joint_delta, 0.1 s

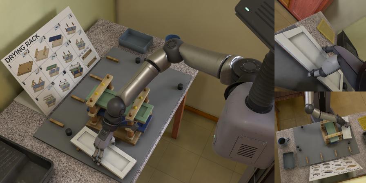R joints 80 29 72 89 -91 -34 -13, 487 37 37, -2 -6 -100, 33 94 -7, 81, tips 13 -1 104, 22 99 100, 2 95 105, -8 34 55. Torso joints 777. Base. Camera 208 558 1055, 19 -63 -75, -95 -31 1

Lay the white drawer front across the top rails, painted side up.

R500496498496502494500491t500505500i500496502m499491502r500500500 B500500500
